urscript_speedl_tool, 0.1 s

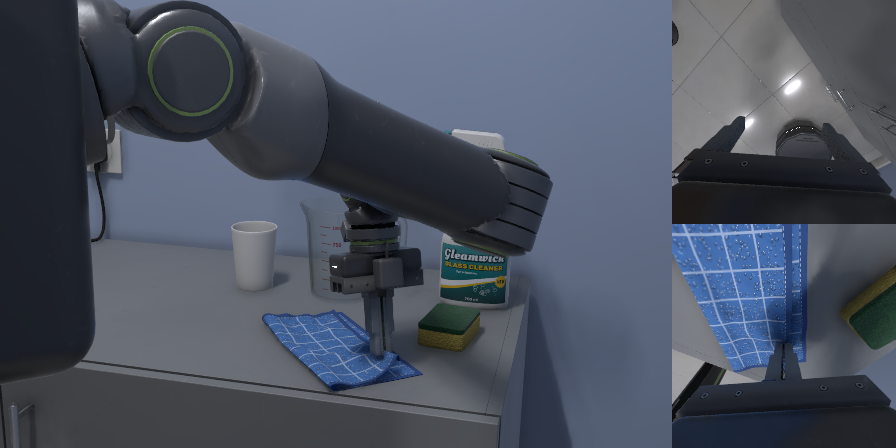R 63 432 1063, 8 98 -19, 91 0 40, 2. L -809 406 929, 0 100 0, 87 0 49, 110. Camera 461, 0 25 97, 100 -1 0

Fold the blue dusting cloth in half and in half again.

speedl(in_tool([-0.008, 0.004, -0.029, 0.00, 0.00, 0.00]), a=5) # right
rq_move(255) # right
speedl(in_tool([0.000, 0.000, 0.000, 0.00, 0.00, 0.00]), a=5) # left
rq_move(0) # left
